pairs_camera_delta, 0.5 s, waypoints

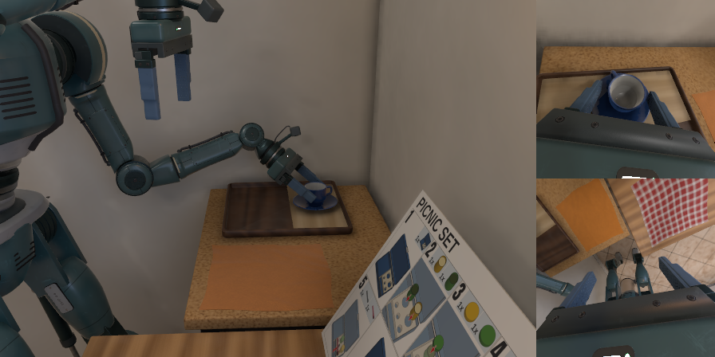R -150 -117 778, 2 93 36, -22 36 -91, 110. L 116 30 1291, 76 64 -1, -31 35 -88, 79. Camera 549, -2 -93 -36

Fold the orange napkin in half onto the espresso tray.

R: position x=+54 y=+102 z=+45 rotation rx=+5.9 ry=+26.0 rz=+11.6 grip=-60 | L: position x=-56 y=-41 z=-50 rotation rx=+15.4 ry=+9.2 rz=+5.6 grip=-30
